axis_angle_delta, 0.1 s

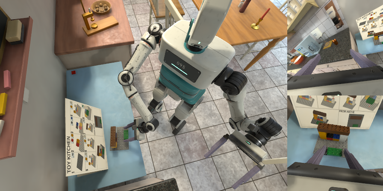R 520 -53 39, 47 -44 -76, -69 -73 0, 78. L 397 406 406, 92 -13 -37, -30 -85 -43, 128. Base. Camera 626 170 1078, -35 -29 -89, -68 73 3

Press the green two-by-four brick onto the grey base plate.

right position: -0.3 0.2 3.5; rotation: -0.51 0.49 -0.71 0.1
left position: 0.0 0.0 0.0
base: 0.0 0.0 0.0
